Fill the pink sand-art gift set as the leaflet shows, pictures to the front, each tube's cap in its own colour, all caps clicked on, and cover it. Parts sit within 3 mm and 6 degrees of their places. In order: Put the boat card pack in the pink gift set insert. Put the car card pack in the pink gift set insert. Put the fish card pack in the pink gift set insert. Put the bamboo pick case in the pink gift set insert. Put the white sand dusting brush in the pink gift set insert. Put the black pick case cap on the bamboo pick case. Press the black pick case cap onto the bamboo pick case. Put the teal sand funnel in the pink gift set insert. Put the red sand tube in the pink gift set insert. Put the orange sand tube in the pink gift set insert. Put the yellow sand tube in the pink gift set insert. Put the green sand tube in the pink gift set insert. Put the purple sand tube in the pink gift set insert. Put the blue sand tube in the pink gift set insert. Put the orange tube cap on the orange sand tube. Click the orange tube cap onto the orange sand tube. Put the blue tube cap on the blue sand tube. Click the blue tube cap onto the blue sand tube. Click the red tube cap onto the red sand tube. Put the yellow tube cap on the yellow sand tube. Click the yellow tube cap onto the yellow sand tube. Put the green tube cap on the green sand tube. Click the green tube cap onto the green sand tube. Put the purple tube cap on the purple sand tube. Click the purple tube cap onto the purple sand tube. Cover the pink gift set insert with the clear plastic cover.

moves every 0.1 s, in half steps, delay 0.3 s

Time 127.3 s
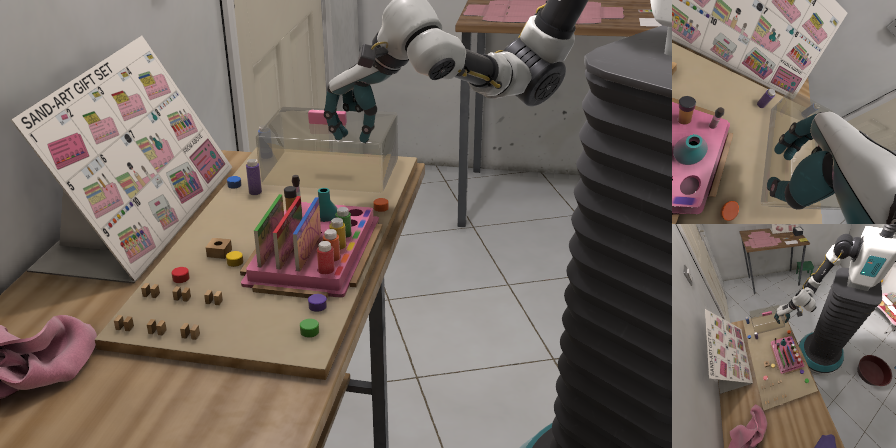C529 R499638584500600500416500555029t515525624i524569626m507569626r490540566l479539559e578625612

B481478518
B483481516
B485483513
B487486511
B490489509
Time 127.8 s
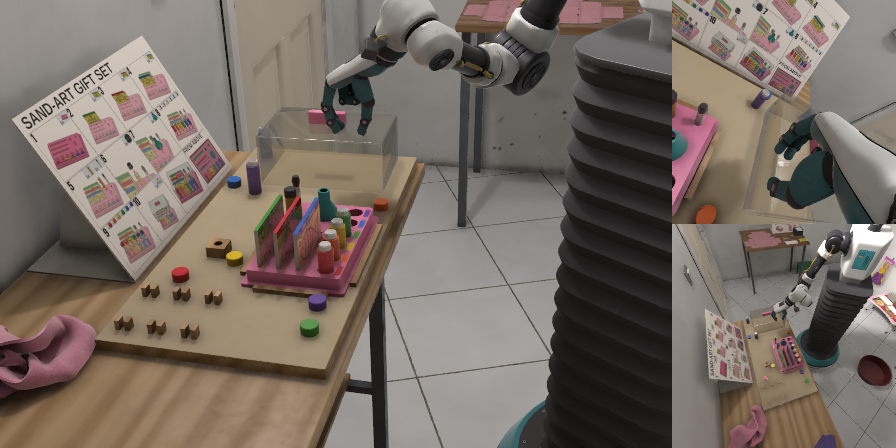C529 R498638590500600500413500548029t515525624i524569626m507569626r490540566l479539559e575625626

B493491507
B495494505
hold
hold
hold
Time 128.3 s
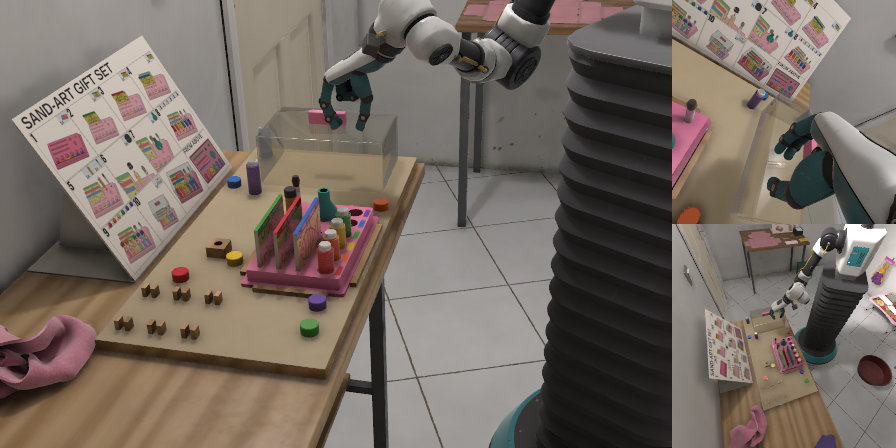C529 R497638595500600500410500544029t515525624i524569626m507569626r490540566l479539559e573625633

R486492498500496500500
R468488499500492500500
R448488501500482500500
R436492501500472500500t500496500i500504500m500504500
R428496500500464500500
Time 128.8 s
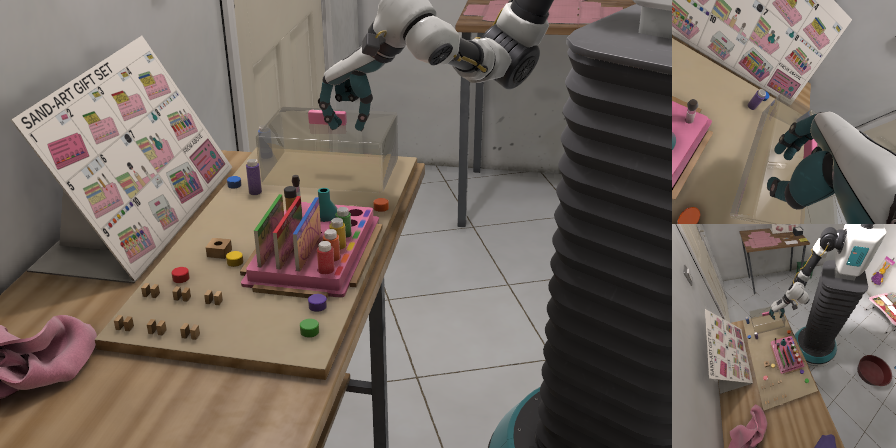C529 R496638595500600500410500543029t515525624i524569626m507569626r490540566l479539559e572624634

R426498498500462502500t500497500
R424502498500462502500
R424504498500460502500
R426508498500460500500
R426512500500462502500
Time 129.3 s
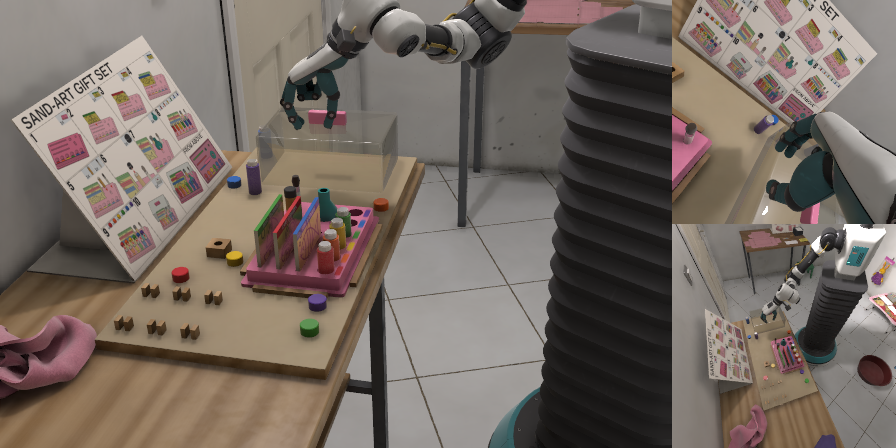C529 R480637596500600500402500521037t515521624i524572626m507573626r490540566l479539559e560616642

R428516500498464502500
R436522499498466502500
R452526499500474502500
R470526497500484502500
R488516498
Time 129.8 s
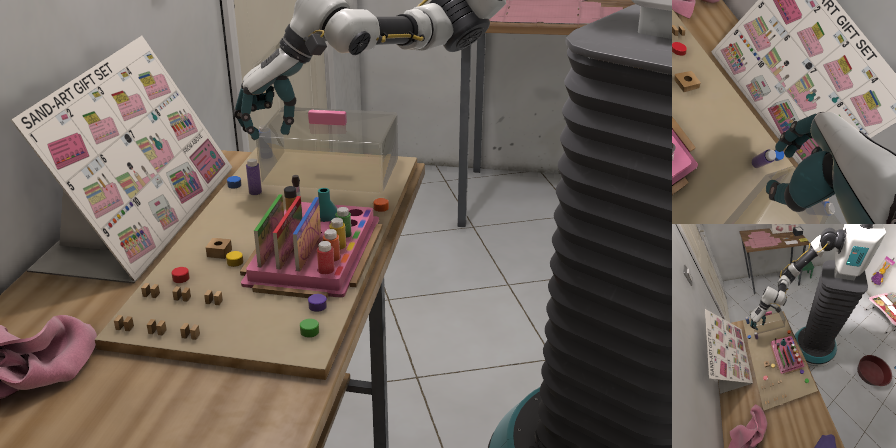C529 R461640596501600500401501488037t515521624i524573626m507573626r490540566l479539559e550608644

R498504498
hold
hold
hold
hold
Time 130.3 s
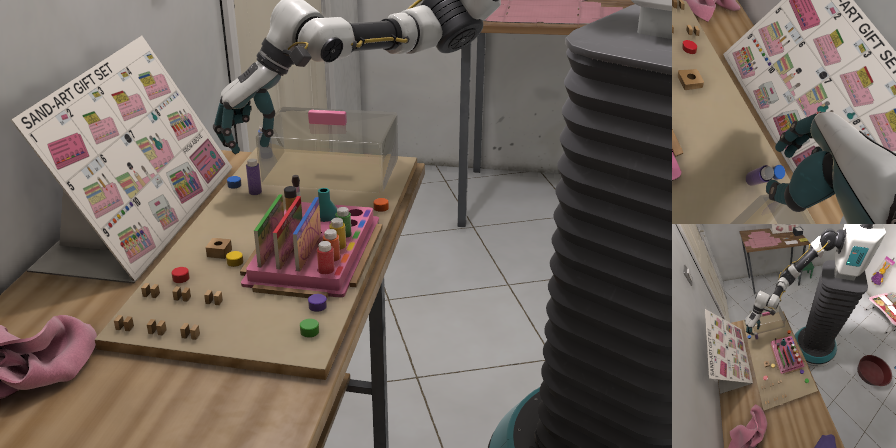C529 R453645596500600500403500476037t515521624i524573626m507573626r490540566l479539559e548608640

hold
R504498500
hold
R502496500
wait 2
R502508500
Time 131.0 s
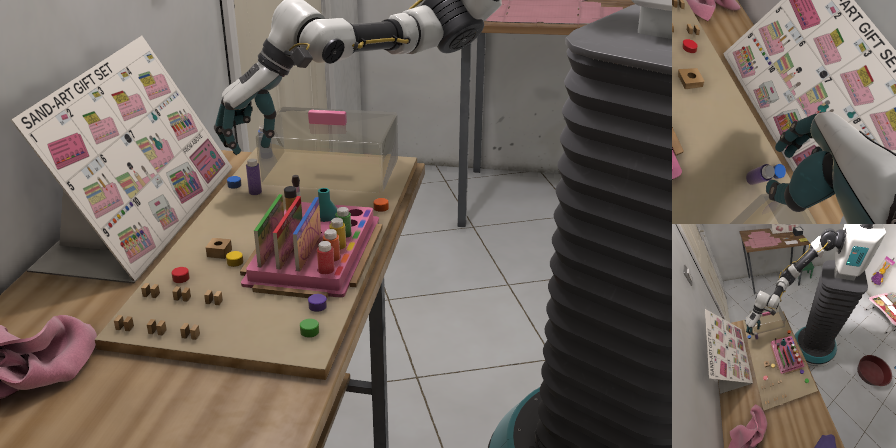C529 R454646596500600500403500476037t515521624i524573626m507573626r490540566l479539559e548608640

R502520502500498500500
R504536502
R502542502t500502500i500499500m500499500
R502540500t500506499i500496499m499497499r500500499
R502528500t500506500i500494500m500494500r499500500
R502514500i500495500
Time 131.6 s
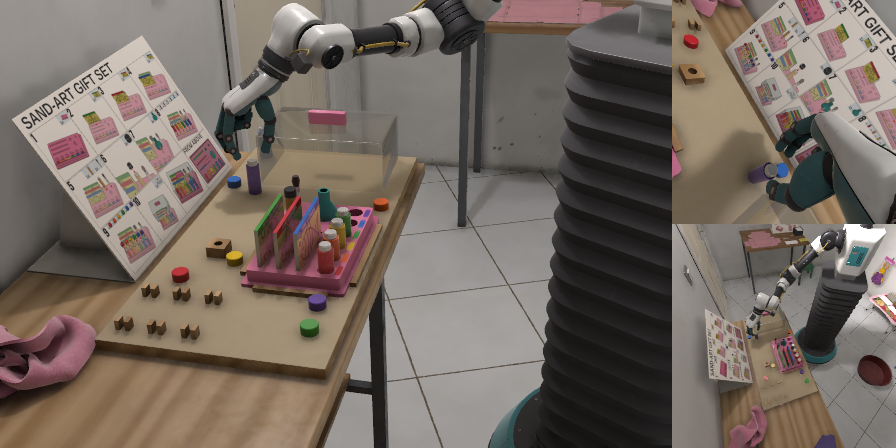C529 R454650596500600500403500475037t515521624i524573626m507573626r490540566l479539559e549609639

R502504500t500503500i500496500m500495500
Rt500504500i500494500m500494500
Rt500504500m500494500r501500500
Rt500504500i500495500m500495500
Rt500502499i500498499m500499499
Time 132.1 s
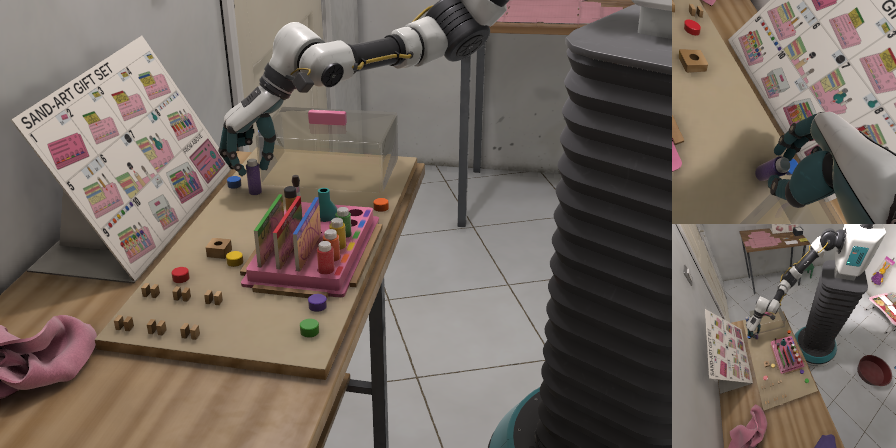C529 R454657596500600500403500475024t515527624i524566625m507567626r489540566l479539559e550611637

Rt501507498i499497499m500498498r500500499
Rt501511497i499496499m499496498r500500497l500500497
Rt501512497i499495498m499495498
R504488498i499494498m500494498r500500497
R508474496r500500497l501501498
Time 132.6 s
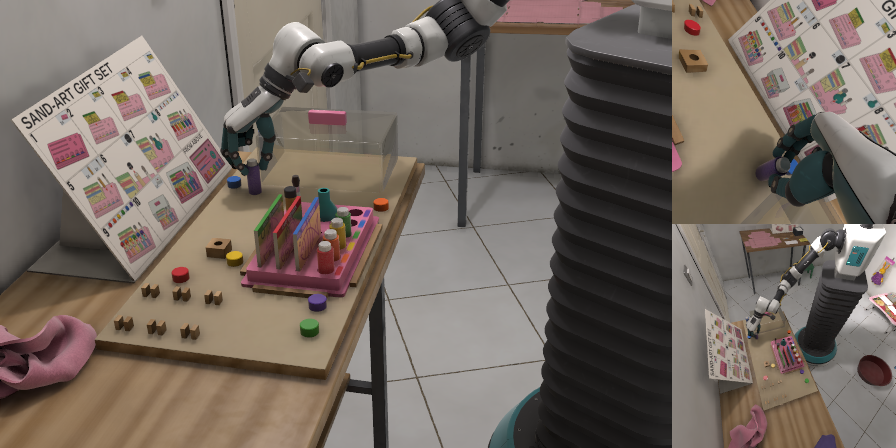C529 R454657596500600500403500475019t515529624i524562625m507563625r490540566l479539559e550611637

R520456484502492502500t501511497l501501498
R541442467504482504500r500500497l500501498
R563442451504472506500
R577448440504466506500r499500497l500500498
R584460436504464506500
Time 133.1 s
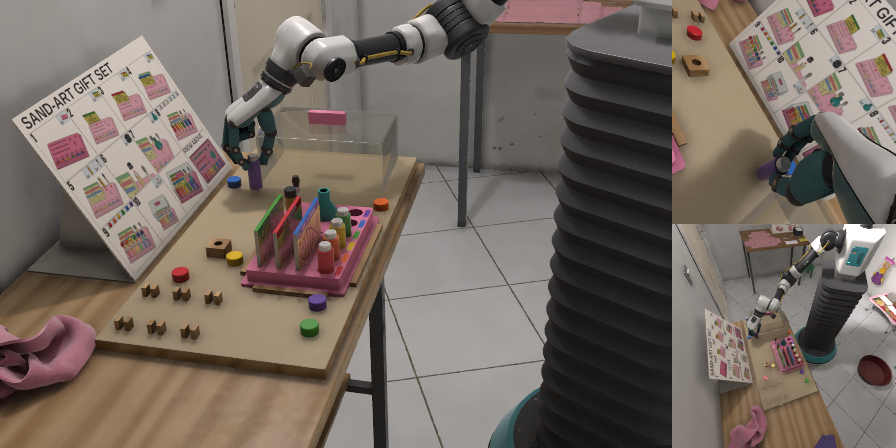C529 R455653595500600500404500473017t515530624i524562625m507562625r491540561l479540555e550610639

R586468432504464506500r500501498l500501498
R588478430506464506500
R588484428506464504500
R588494428506464504500r499501499l500500499
R586502430504464506500
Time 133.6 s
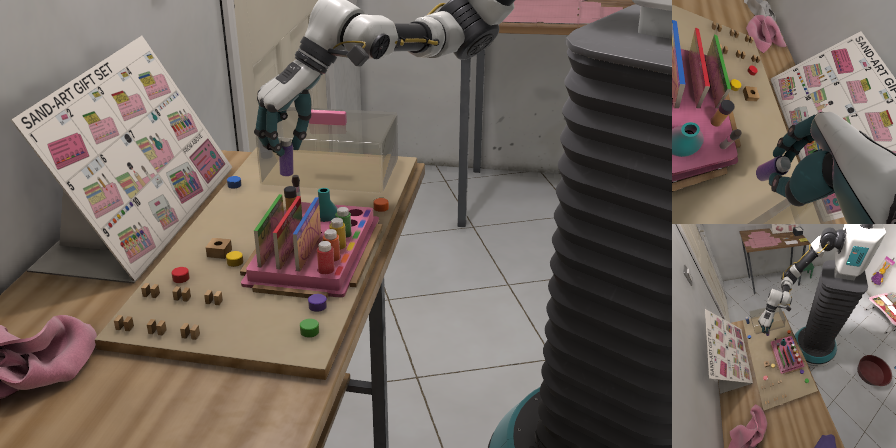C529 R472642581493600503415496448017t515530624i524562625m507562625r490540558l478541552e556613643

R580514436504466506500
R569528446504472504500r500502499
R549536461502480502500
R527538479
R510528492500496500500
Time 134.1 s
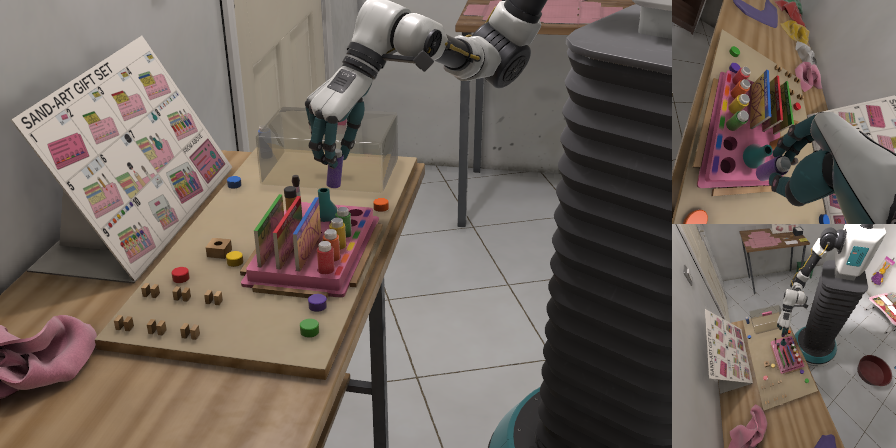C529 R491641566487599504432494427017t515530624i524562625m507562625r490542556l478542551e570624630

hold
hold
hold
R502498498
R502500498498500502500
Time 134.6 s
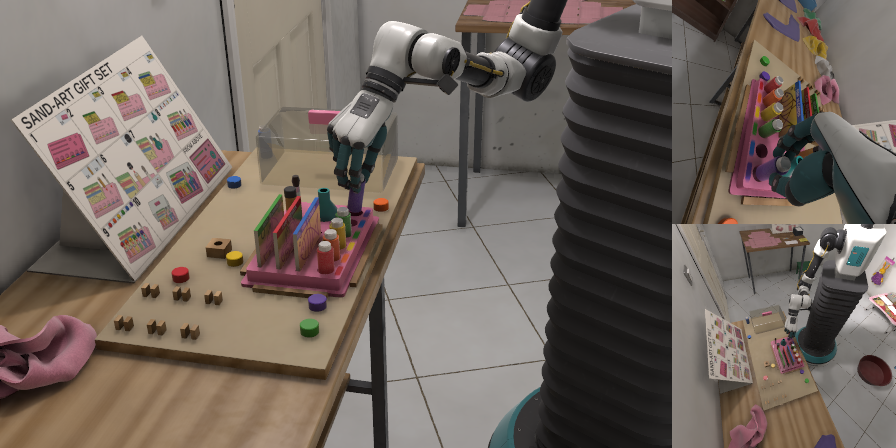C529 R500649559485599504442495419017t515530624i524562625m507562625r490543556l478542551e578628625

R502504500
R502504500498500502500
hold
R504500498
R506500498
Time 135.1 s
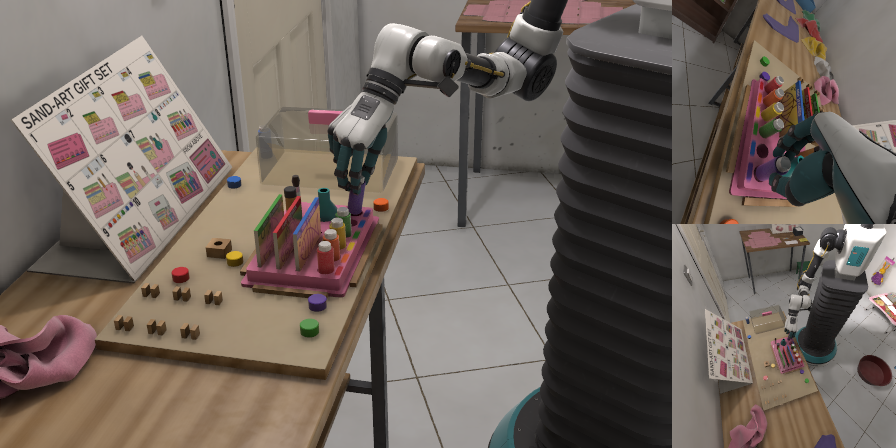C529 R500650559484599503442493419017t515530624i524562625m507562625r490543556l478542551e579628625

R506500498
R504500498
R500500498498500494500
R494502500496500488500
R490502502494500486500
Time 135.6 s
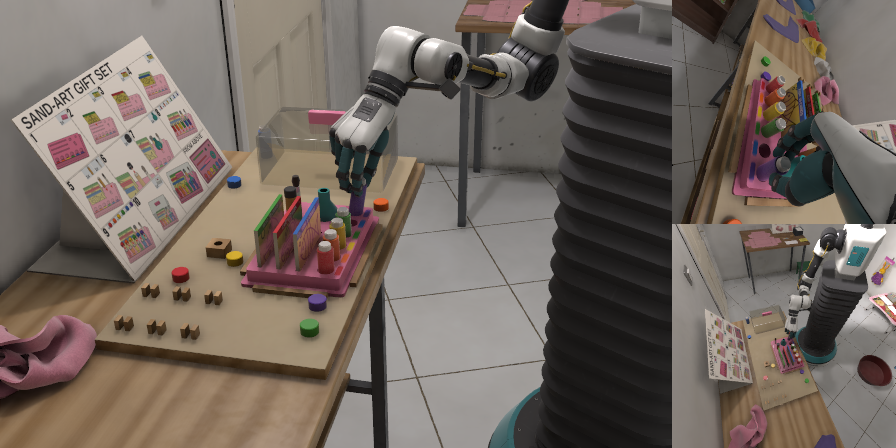C529 R500651559484599503442493419017t515530624i524562625m507562625r490543556l478542551e580628625

R490502504494500484500
R492504502496500486500
R494504500496500488500
R498508500
R500508500
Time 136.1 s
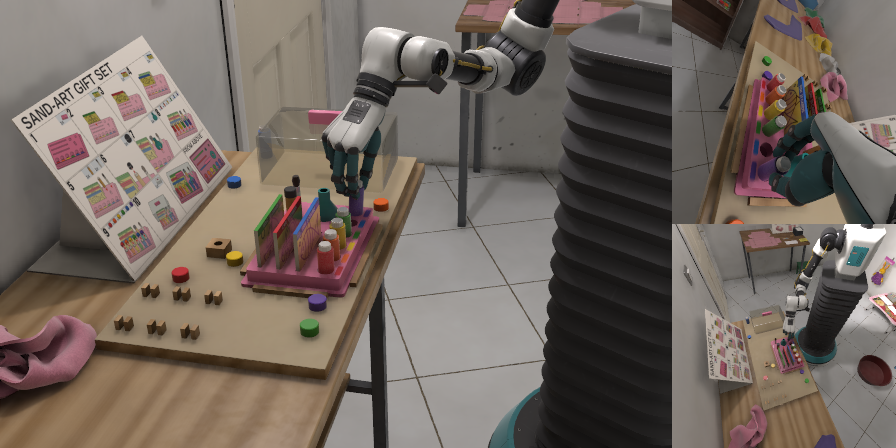C529 R499652560494600499441496419017t515530624i524562625m507562625r490543556l478542551e574626629

R502510498
R502508498
hold
R502500500
hold
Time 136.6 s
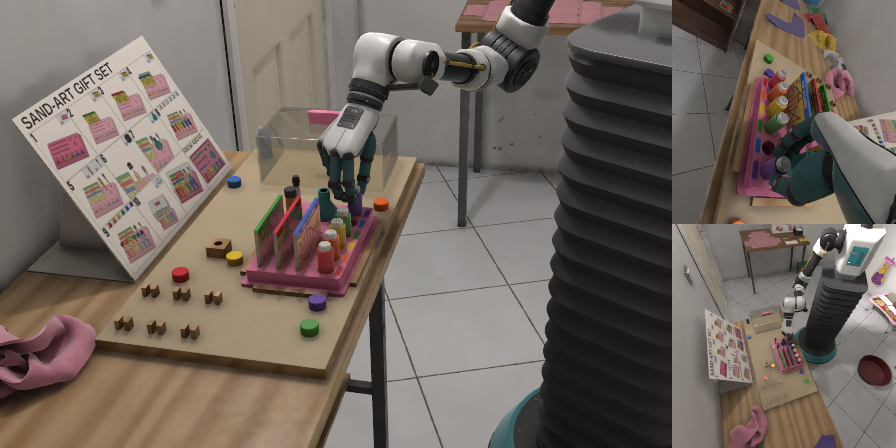C529 R498654560498600498441497419017t515530624i524562625m507562625r490543556l478542551e572625630

hold
Rt500509498i499496499m499496499
Rt500503500i500498500m500499500
Rt500499500i500501500m500501500
R502496498t500497500i500503500m501503500
R502480498t500495500i500505500m500505500
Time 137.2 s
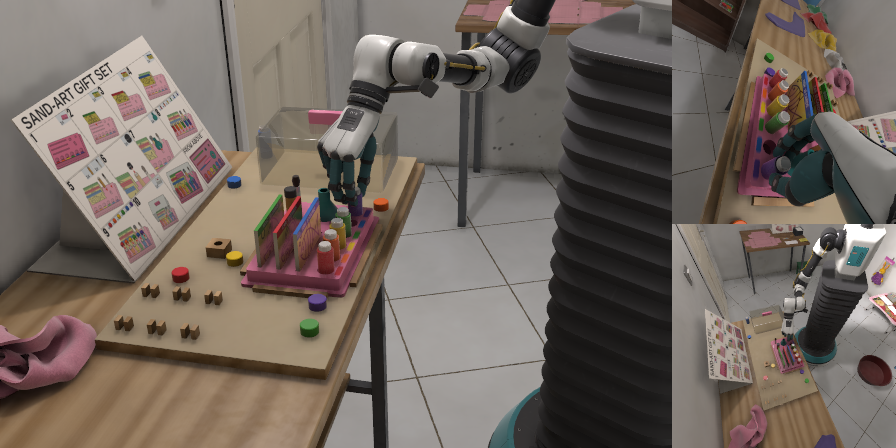C529 R498655560498600498441497419018t515530624i524562625m506562625r490543556l478542551e572625630

R500458498
R496428502500498500500t500499500i500503500m500503500r500499502l500499501
R488406510t500497500i500505500m500505500r500496504l501497503
R469402527502494500500t500496500i500505500m500505500r500499505l501498505
R453412547502490498500r500499503
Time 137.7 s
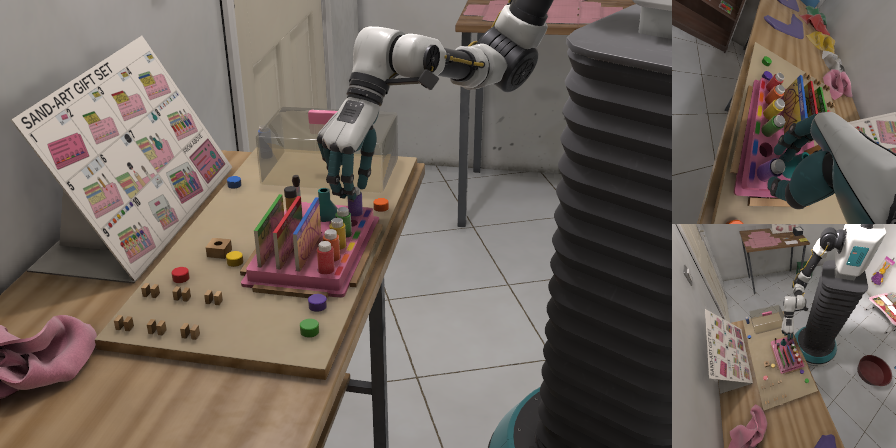C529 R498652560498600498441497419027t515525625i524567626m507567626r490543556l478542551e571625630

R436432565502488498500r500501504l500500502
R430450576500488498500r500500504l500501503
R430468584500486500500
R432478588500486500500r500500502l500500502
R436488591500488500500l500500501
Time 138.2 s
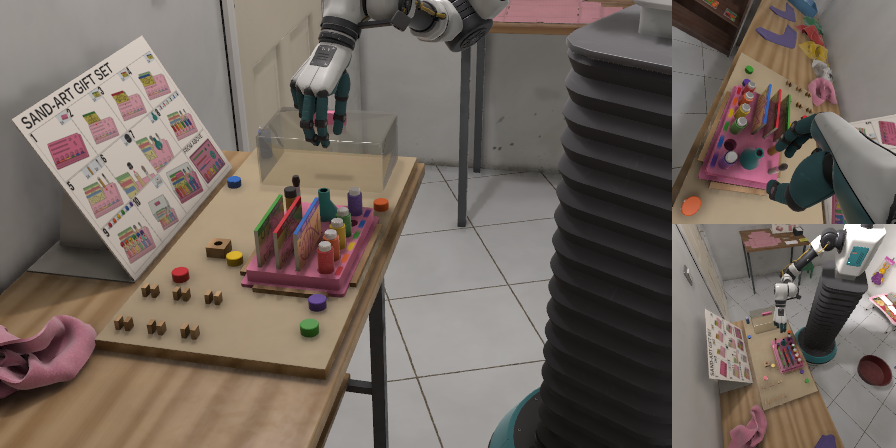C529 R487631570499600499447499415037t515521624i524573626m507573626r490541562l478539556e553609645

R440494593500488500500r500499501
R442502597500488500500l501500501
R446508601500488500500r500499501
R454516601500488500500
R460520603502488500500
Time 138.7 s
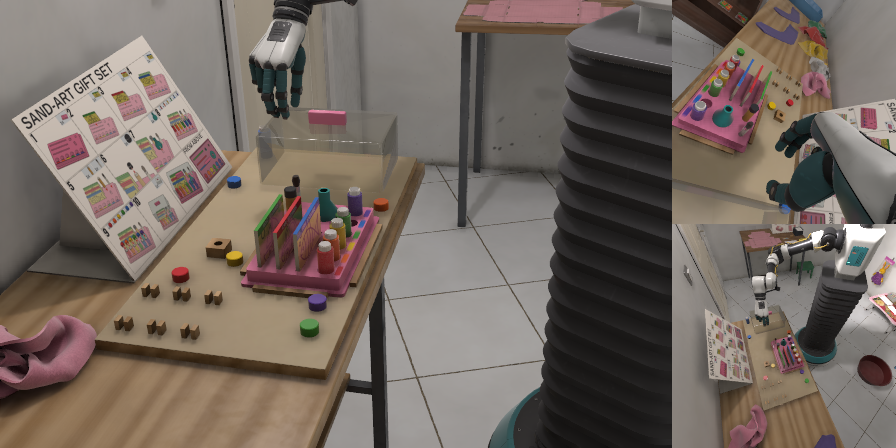C529 R470627593499600499457499410037t515521625i524573626m507573626r490541565l478540559e542578666

R466528605502486498500
R472536603502486498500
R482546598502488500500
R490552586502490500500
R499550560502492500500
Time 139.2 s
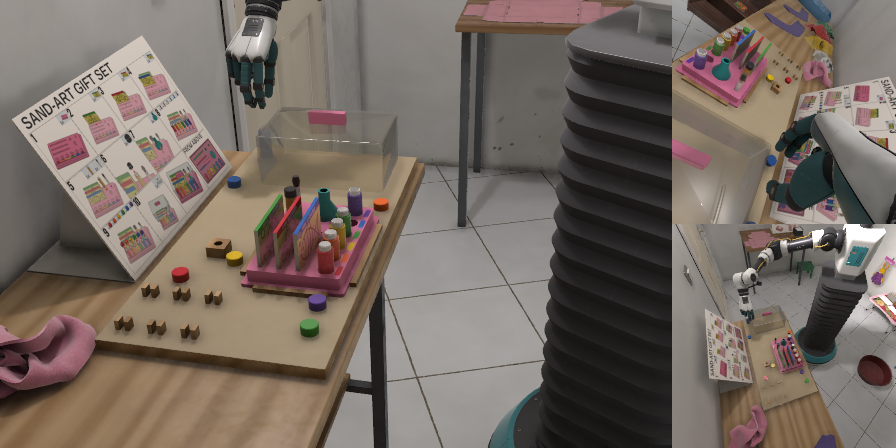C529 R459632617500600500466500406037t515521625i524573626m507573626r490540566l479539559e540571667

R503542532
R506524512
R504506502
hold
hold
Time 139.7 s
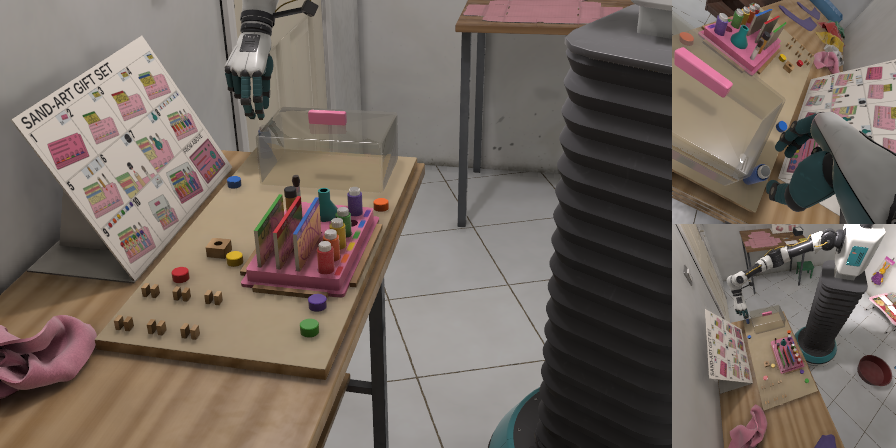C529 R456645636500600500473500404037t515521625i524573626m507573626r490540566l479539559e538580660

hold
hold
hold
R506494498
hold
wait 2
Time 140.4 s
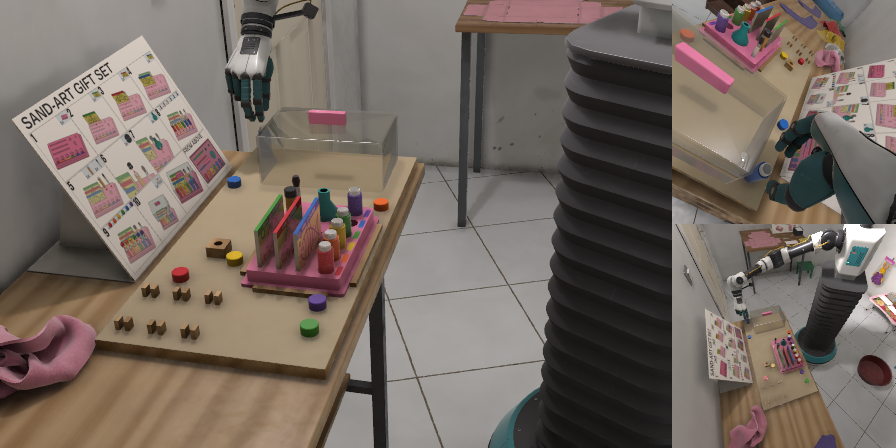C529 R456646636500600500473501404037t515521625i524573626m507573626r490540566l479539559e538580659

R506508498
R508520496498502500500
R506534496
R504540498t500501500i499499500m500499500
R506540498t501506499i499497499m500497499r500500499
R506530498t500505500i500494500m500494500r500501500
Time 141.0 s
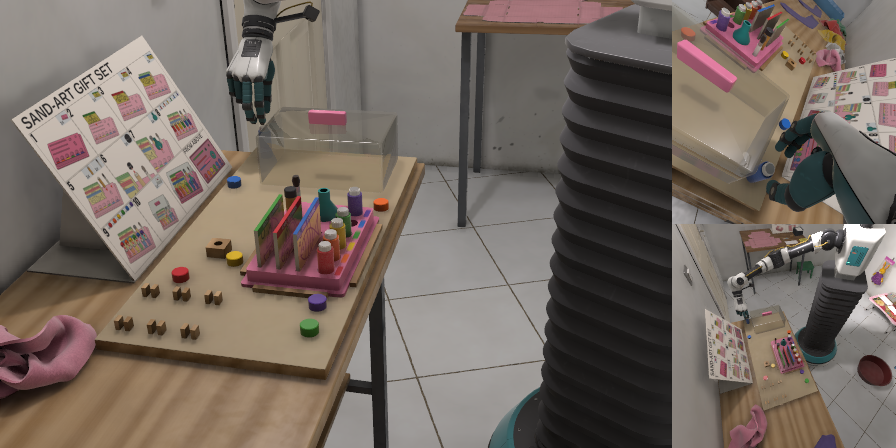C529 R456648636500600500473500404037t515521625i524573626m507573626r490540566l479539559e538581659

R506514498t500504500
Rt500503500i500496500m500495500
R506496498t500504500i500494500m500494500
Rt500504500m500494500
Rt500504500i500495500m500495500
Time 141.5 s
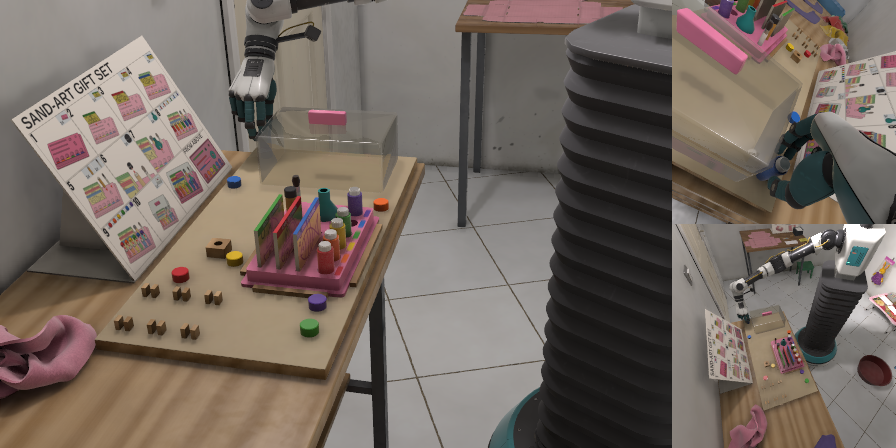C529 R456657636500600499473500404027t515526624i524568626m507568626r490541566l479540559e537586652

Rt500501500i500499500m500499500
Rt500505499i499497499m500498499r500500499
Rt501510497i499496498m499496497r500500497l500500497
Rt501512496i499494498m499495497
R504486498t501511497r500500497
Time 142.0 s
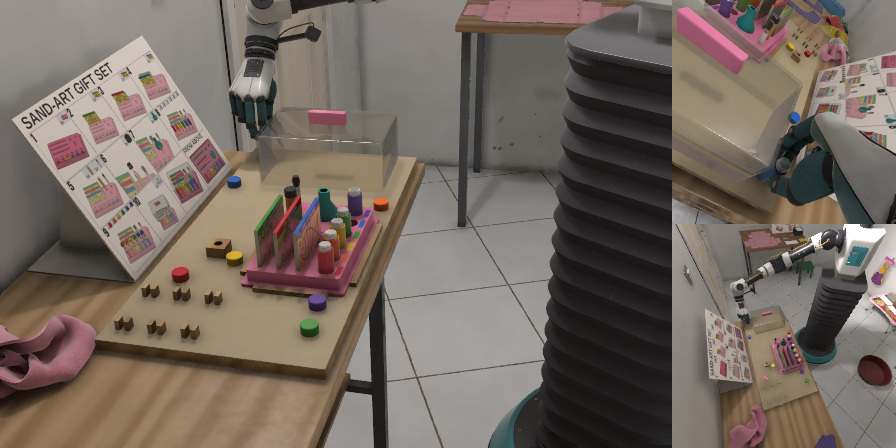C529 R457657636500600500473500404019t515528625i524563626m507562626r490541566l479540559e537586652

R504468498t501511497i499493498m500494498r500500497l501501498
R502440496500502502500l501501498
R500410490500506502500r500500497l501501498
R497396472500514502500l500500498
R491400446500524504500r500501497l500500498
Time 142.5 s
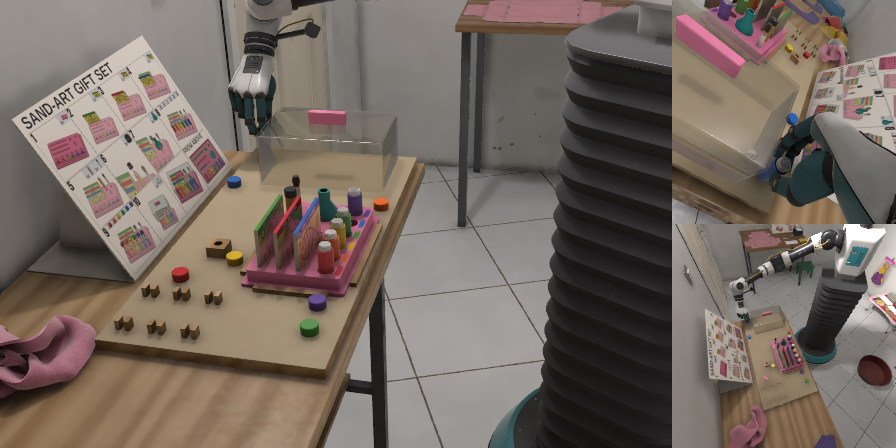C529 R456654635500600500473500404017t515530624i524562625m506561625r490541561l479540556e537585654

R490418420498530504500
R494438402498534504500r500501498l500501498
R501454390498536506500
R511466386498538506500r499501498
R521476384496538506500
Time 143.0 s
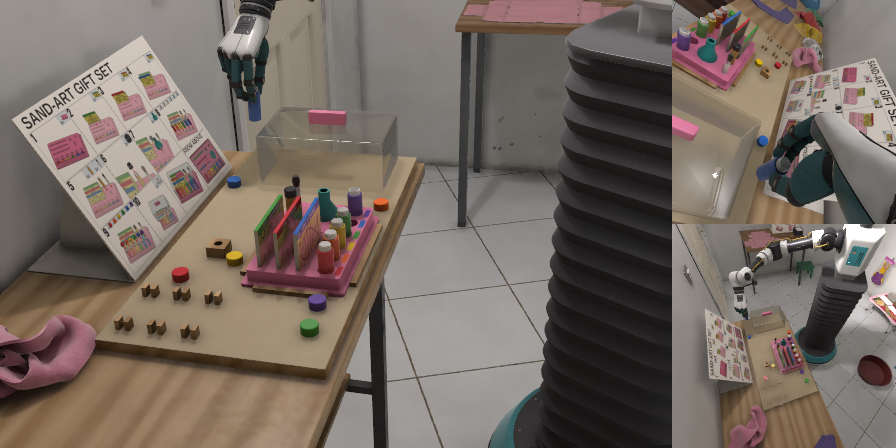C529 R454632624498600500456499410017t515530624i524562625m506561625r490541558l479541553e540571667

R533484385496538506500
R541492389498538506500
R548498393498538506500
R556502395498538506500
R564506399500536508500
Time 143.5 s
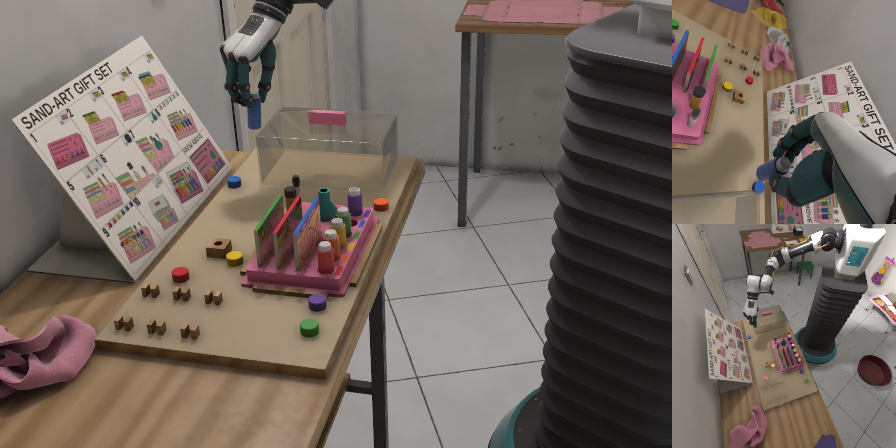C529 R458626596493600500431495428017t515530624i524562625m506561625r490542556l478542551e542583663

R570512406500536506500
R576516410500536506500
R582522416500538506500
R588526422500538504500
R590534430500534504500
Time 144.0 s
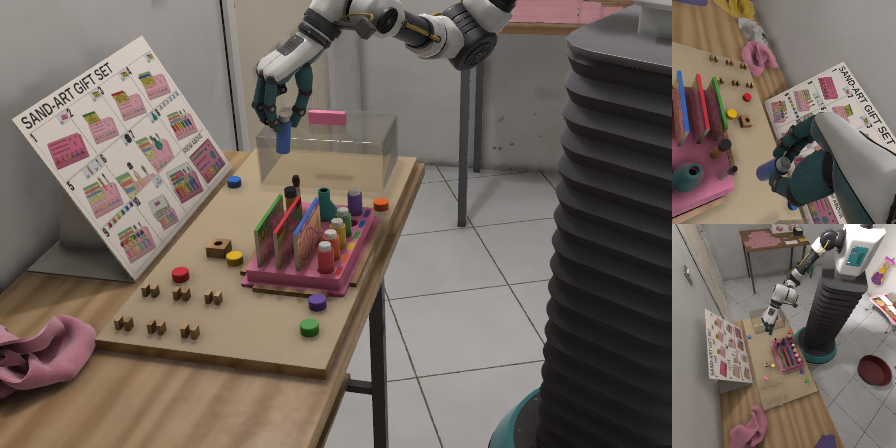C529 R473628571488599500412490454017t515530624i524562625m506561625r490542556l478542551e553614633

R587542438502528504500
R571554456502520502500
R545560475
R520562490
R506554498
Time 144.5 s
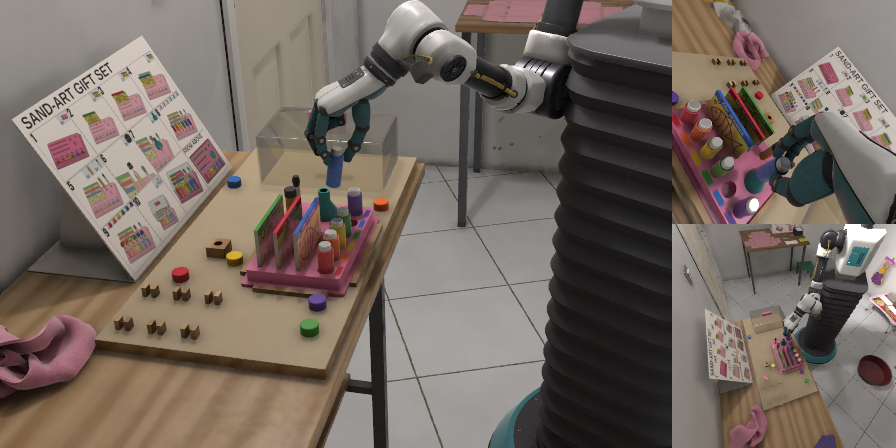C529 R494636553485599503403485481017t515530624i524562625m506561625r490542556l478542551e581627598

R502536500
R502514500
Rt500511497r500501500
hold
R502498498
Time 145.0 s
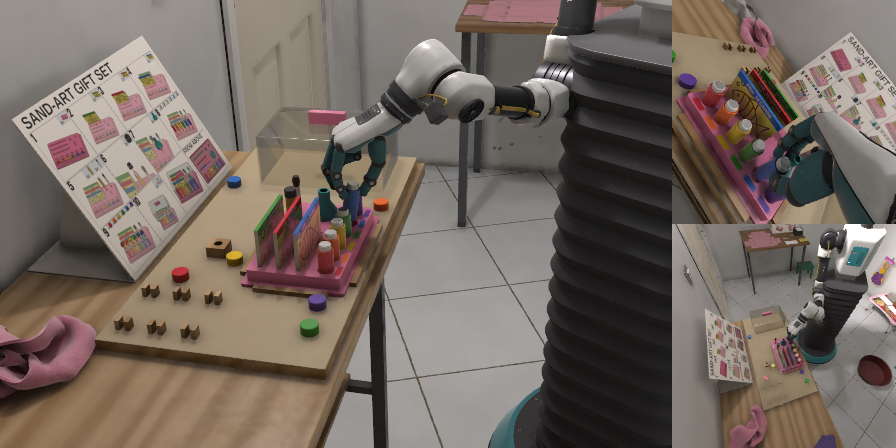C529 R497649551485599504402486484017t515530624i524562625m506561625r490542556l478542551e591629596

hold
R500498498498500502500
R500498498498500504500
R502502498498500504500
R504504498
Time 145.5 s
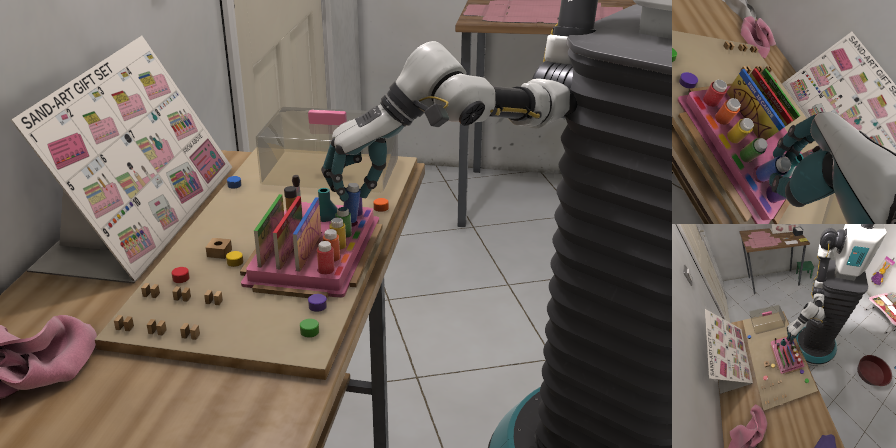C529 R497649551485599504402486483017t515530624i524562625m506561625r490543556l478542551e591629596

hold
R504500498
R506500498
R506500498m500495499
R506500500
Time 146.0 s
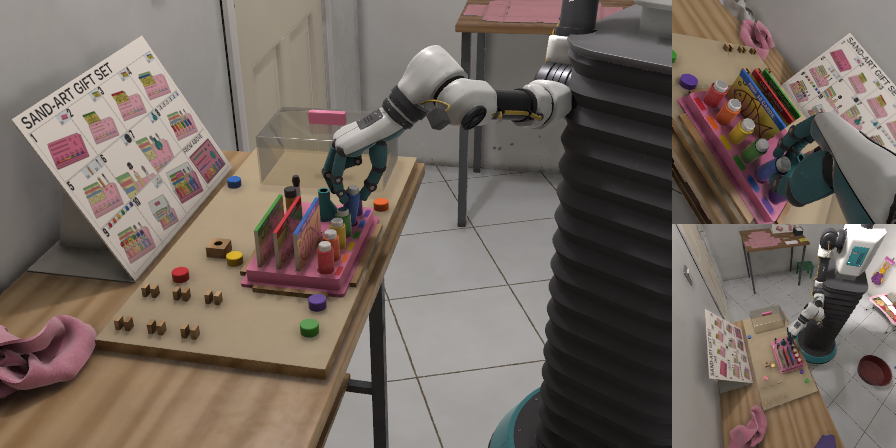C529 R497650551483599502403484484017t515530624i524562625m506561625r490543556l478542551e592629597

R504500500500500498500
R500502500498500494500
R494502500496500488500
R490502502494500484500
R490502504494500484500
